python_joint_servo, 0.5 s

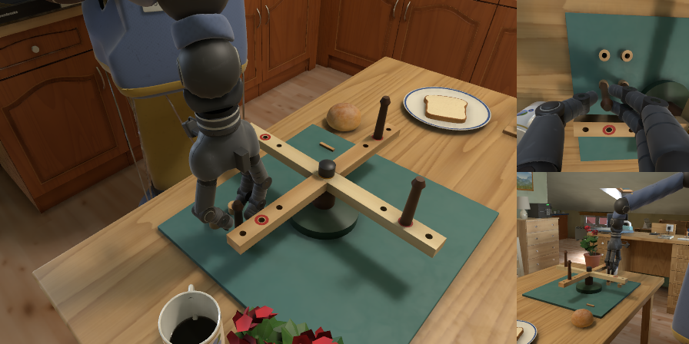R joints 123 24 -124 109 -59 21 62, 731 -70 101, 1 6 -100, -35 94 5, 16, tips 0 -20 176, 15 18 178, -15 18 178. Torso joints 512. Camera 1164 -199 577, -70 28 -65, 39 92 -2
arm.servo_j([2.142, 0.428, -2.161, 1.905, -1.031, 0.372, 1.084])
arm.gripper.move(0.016)
arm.move_thumb(0.000, -0.020, 0.176)
arm.move_index(0.015, 0.018, 0.178)
arm.move_middle(-0.015, 0.018, 0.178)
torso.move(0.512)

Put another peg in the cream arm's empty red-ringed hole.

arm.gripper.move(0.000)
arm.move_thumb(0.000, -0.012, 0.176)
arm.move_index(0.015, 0.009, 0.178)
arm.move_middle(-0.015, 0.009, 0.178)
